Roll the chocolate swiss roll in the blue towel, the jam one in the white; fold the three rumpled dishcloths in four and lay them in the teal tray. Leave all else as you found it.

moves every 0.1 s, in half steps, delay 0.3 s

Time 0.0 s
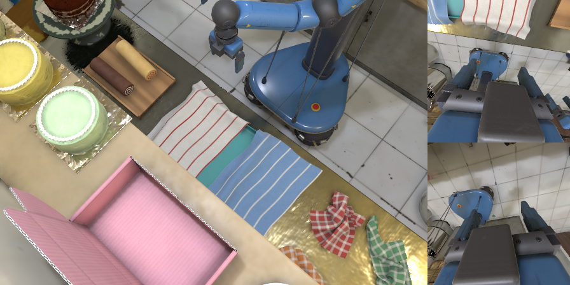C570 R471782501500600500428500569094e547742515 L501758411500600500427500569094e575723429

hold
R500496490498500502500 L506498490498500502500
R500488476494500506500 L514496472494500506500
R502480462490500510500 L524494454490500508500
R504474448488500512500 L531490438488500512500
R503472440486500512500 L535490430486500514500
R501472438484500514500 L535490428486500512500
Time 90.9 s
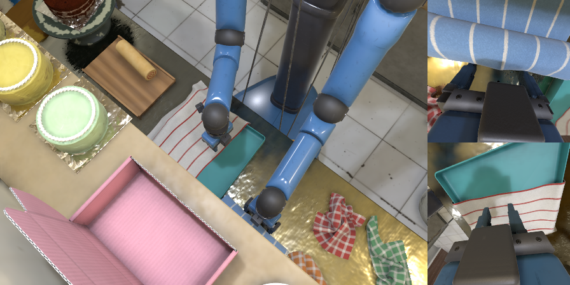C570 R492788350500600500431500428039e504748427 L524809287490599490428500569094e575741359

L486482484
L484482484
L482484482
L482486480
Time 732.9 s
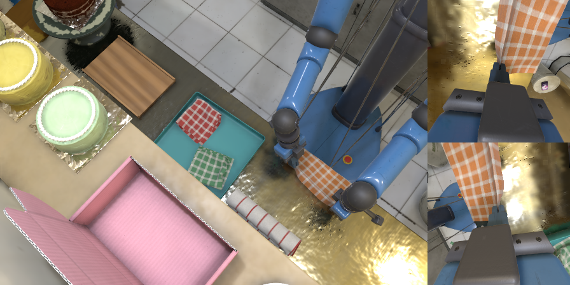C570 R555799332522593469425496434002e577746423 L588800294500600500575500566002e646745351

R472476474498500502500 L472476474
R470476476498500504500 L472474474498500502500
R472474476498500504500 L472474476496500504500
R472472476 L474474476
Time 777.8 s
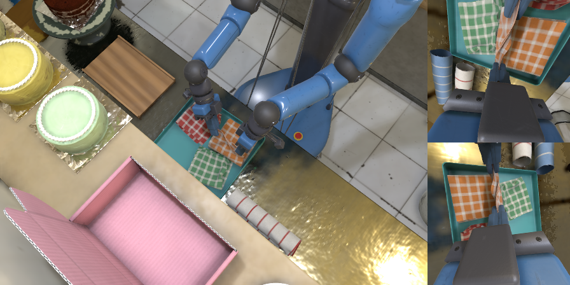C570 R491789359523577441449458425002e518747463 L510792344468593483554533578004e596748396

R514518522498502502500 L514516518504500496500
R514520520498502502500 L512518518504500496500
R514522520498500502500 L512518516504498496500
R512522520498500504500 L512518516504498494500
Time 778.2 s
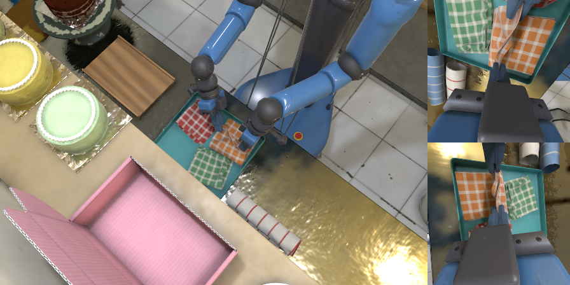C570 R494792364521577440450455426002e522748469 L513795348470594485554529579004e599748398

R512522520 L512518516504500494500
R512522518500502504500 L512518516504500494500
R512524518500502504500 L510518516506498494500
R512522518500502504500 L510518516506498494500
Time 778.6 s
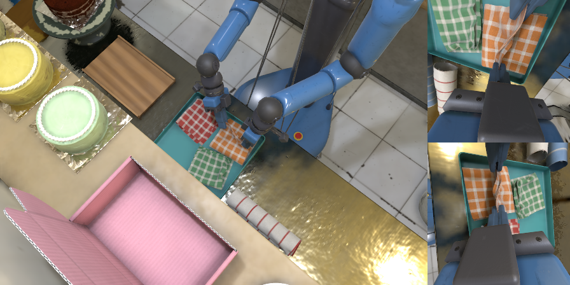C570 R497797368518577439450453427002e525749474 L516799352474596488555525580004e600748399

R512522518500502504500 L510516514506500494500
R510518514498500504500 L508516512506500494500
R506514510 L506514508504498494500
R504510508498500502500 L504510504502498494500
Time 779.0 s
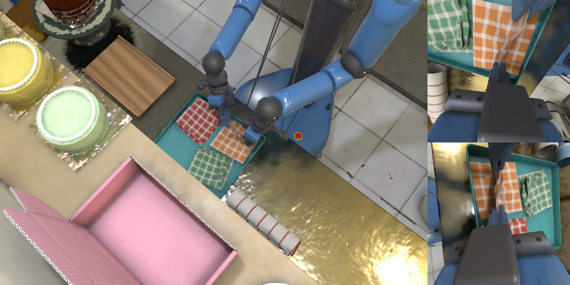C570 R500802372515577438450452428002e528748479 L518803355478597492556520581004e601748399

R502506504 L502504502
R500502502
L500500500500500500500
hold
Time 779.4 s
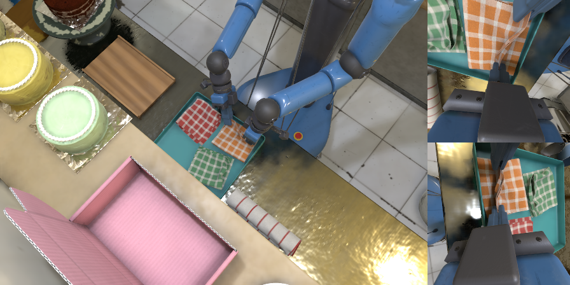C570 R501806375514577437451450428002e529748482 L520806357483598495556514582004e600748399

hold
L500498498500500500516
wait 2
L502500500
hold
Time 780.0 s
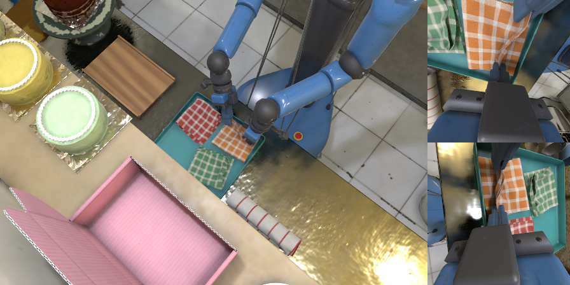C570 R501806375513577437451450428002e529748482 L520806358483598495557514581004e600748399

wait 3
L500500502
L504500506
L508498512
L510496514502500498500
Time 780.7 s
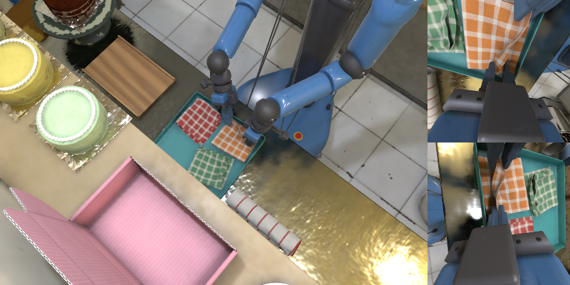C570 R501806375513577437451450428002e529748482 L520806357483598495556514581020e600748399

L510494514
L508488512502500498500
L506482508502500496500
L502476504504500496500
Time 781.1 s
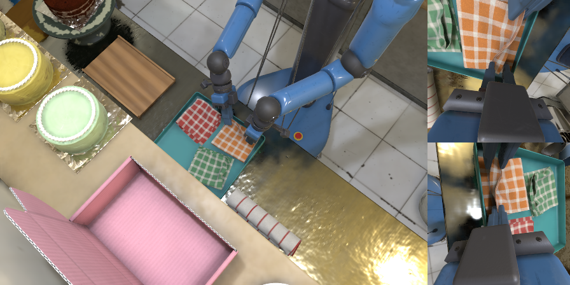C570 R501806375514577437451450428002e529748482 L521806360484599495556513581020e602749400

L498474500504500496496
L494474492504500494500
L490476486504500494489
L486482480504500496500
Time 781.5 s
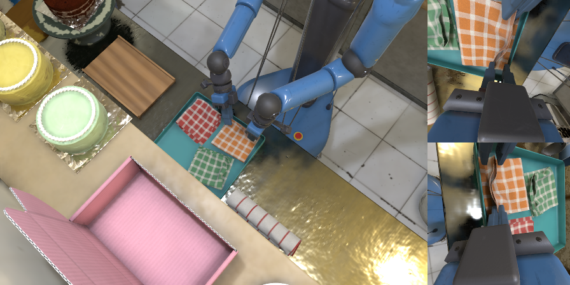C570 R501806375513577437451450428002e529748482 L523802361486599497557511582020e602749400

L484490474502500496480
L482496472502500496500
L482500474502500496500
L486506478
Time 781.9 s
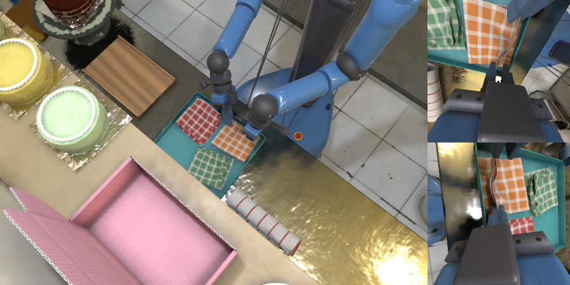C570 R501806375513577437451450428002e529748482 L521797359489599500557506582008e596748397

L490506484
hold
hold
hold
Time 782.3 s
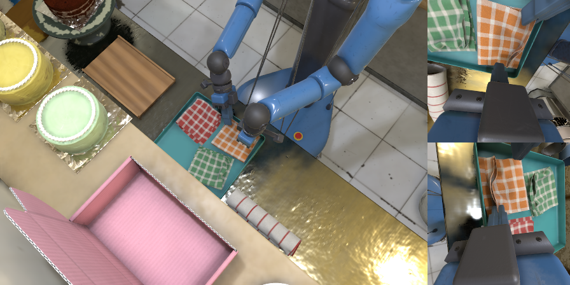C570 R501806375513577437451450428002e529748482 L517797353492600501557503582000e590747393

hold
L500506500
L500514500
L500520500498500498500
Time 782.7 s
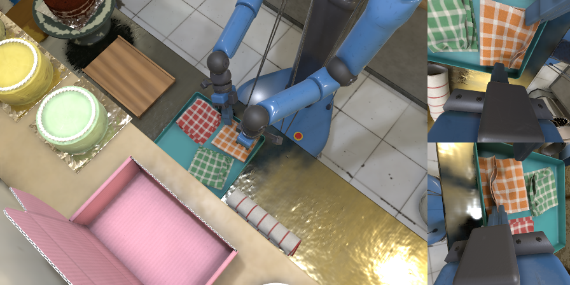C570 R501806375513577437451450428002e529748482 L516798352492600501557504582000e589747392

L500522502498500496500
L498522502
L500524502498498498500
L502524502
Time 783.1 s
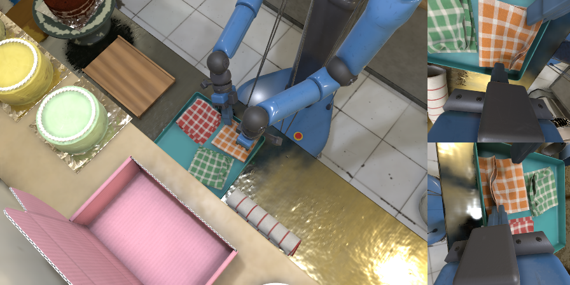C570 R501806375513577437451450428002e529748482 L516801352493600501557504582000e589747392

L504524506
L506516510
L510508514
L512502518
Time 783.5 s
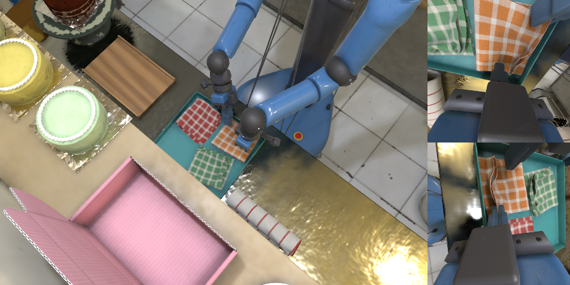C570 R501806375513577437451450428002e529748482 L516806353494600499557504582000e589747393

L514502520
L514500522
L514500520
L514500518
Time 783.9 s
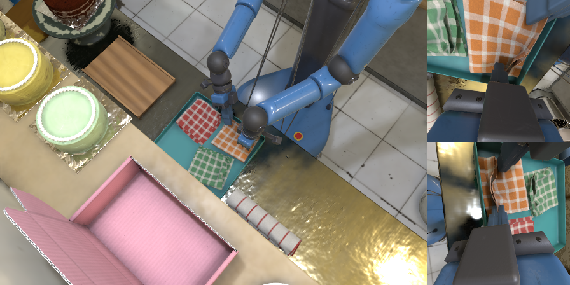C570 R501806375514577437451450428002e529748482 L518808355494600499556504582000e592747394

L512500516
L510502514
R500500500500500500517 L506500510
L502502506
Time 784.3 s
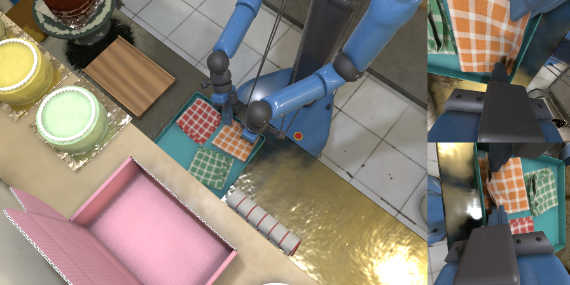C570 R501806375514577437451450428002e529748482 L521808360494600499557504582000e596748397

L500506502
hold
hold
hold
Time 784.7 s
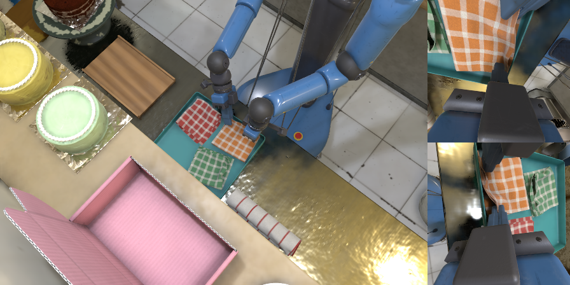C570 R501806375514577437451450428002e529748482 L523809362494600499556504582000e598748398

R500498502
R502494506
R504488508502500500500
R506482512504502500500
R506476516506502500500
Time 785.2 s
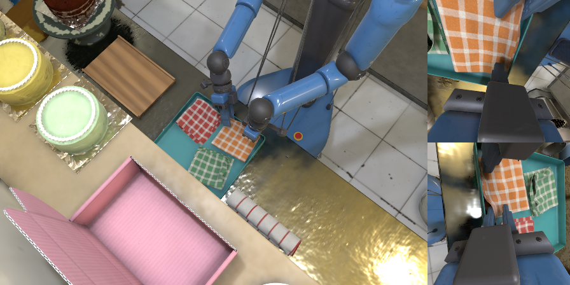C570 R501806375514577437451450428019e529748482 L523809362494600499557504582000e597748398

R504470518506502500500
R502466518508502502500
R502464520510504502500
R502462522512504502500
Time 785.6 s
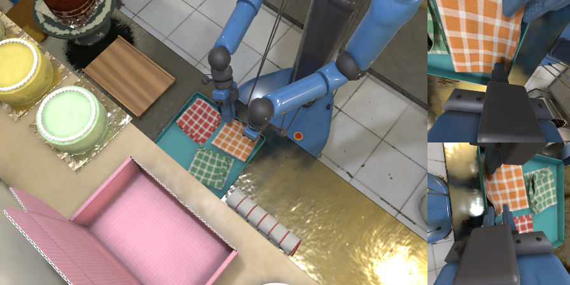C570 R502802378513578439450452428019e530748484 L523809362494600499557504582000e597748398

R502460520512504502500
R502460516510504502500
R502464514508502500500
R500468514508502500500
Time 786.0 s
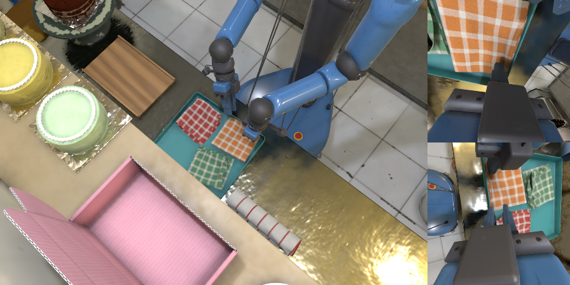C570 R503794382510583445449457426019e531748487 L523809362494600499557504582000e597748398

R500474510
R500484506504500500500
R500494502
hold
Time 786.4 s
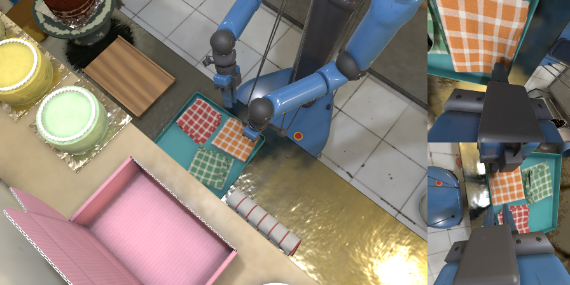C570 R503786386508586450448461424019e531748487 L523809362494600499557504582000e597748398

hold
R498492502 L500488500
R494486506 L500474500
R488480512 L500462498
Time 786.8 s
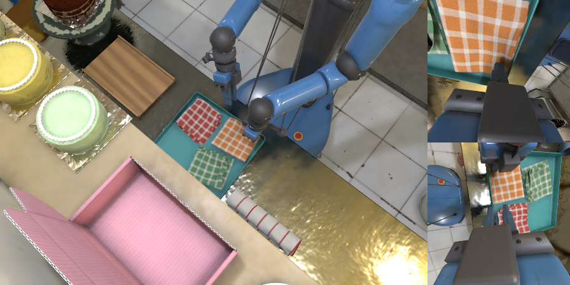C570 R503784386508587452448463423019e531748486 L523809362494600499557504582000e597748398

R484476516500502500510 L498454498500502500517
R480474518502504504500 L498448496496502500500
R478474520504506508520 L500448494490502502535
R474472522504512510500 L502450492482506506500
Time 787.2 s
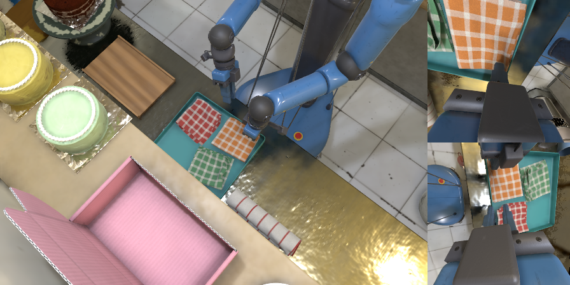C570 R502781388508587452448463423019e531748486 L523804362494600499557504582000e597748398

R472472524506516512532 L506450490478508508539
R472472524506516514500 L506450492478508508500
R472474522506514514517 L506450492480506506524
R472476520506512512500 L506450494482506506500
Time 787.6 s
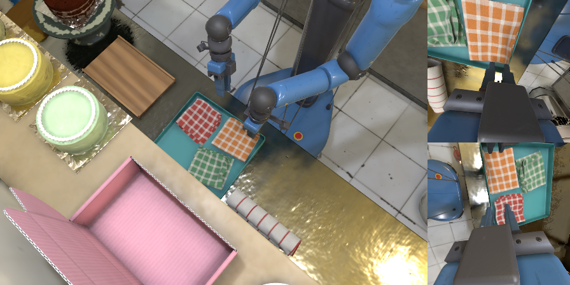C570 R497776392502588453445462426033e532748487 L522793360492599492559511580026e599748399

R472476518504512510513 L504448494484506506514
R472476516504512510500 L504450496486504504500
R472478516504510510511 L504450496486504504511
R474480514504508508500 L504454496488504504500
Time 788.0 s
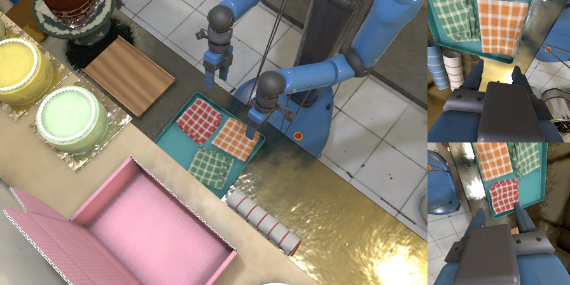C570 R491770397488590458441459430065e532748487 L524782359485596477562527574065e603749401

R478482514504508506505 L504458496490504504505
R482486510502506506500 L502468498492502502500
R488492506502504504500 L502478498494502502500
R494496504 L500488498
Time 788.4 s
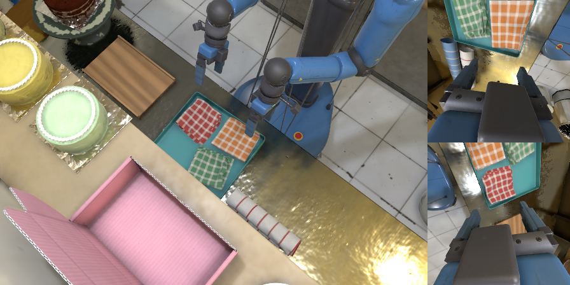C570 R484765401479590462439457433089e532748486 L525771358481593468563536569089e605749401

hold
hold
hold
hold
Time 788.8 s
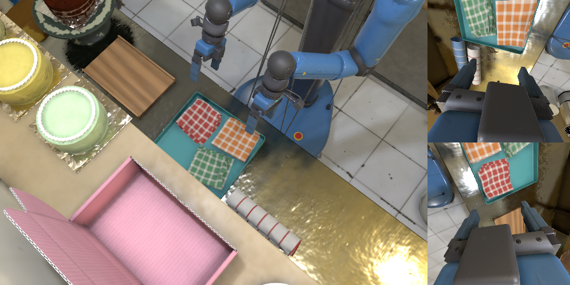C570 R482763402475590464438457435094e531748485 L525766357479591464563541566094e605749401

hold
hold
hold
hold
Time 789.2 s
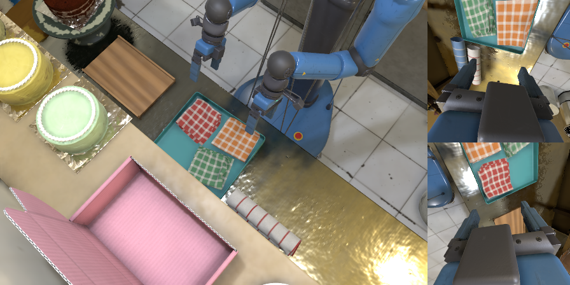C570 R482763402475590464438457435094e531748485 L525766357479591464563541566094e605749401

hold
hold
hold
hold
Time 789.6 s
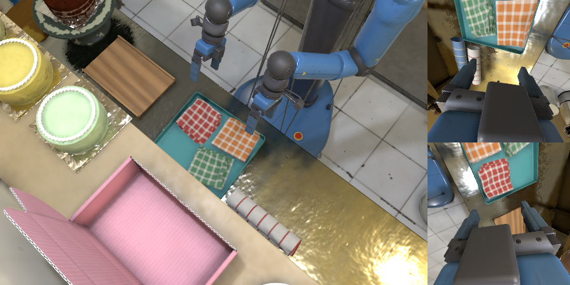C570 R482763402475590464438457435094e531748485 L525766357479591464563541566094e605749401

done
